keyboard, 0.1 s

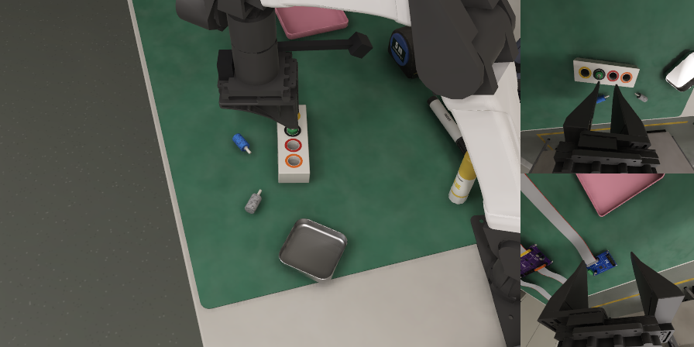R -49 650 950, 5 100 1, -3 1 -100, 75. L 43 695 594, 7 100 -1, -6 0 -100, 25. Camera 770, 0 81 58, 100 1 0

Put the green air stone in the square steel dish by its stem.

L> f2 w4 j1
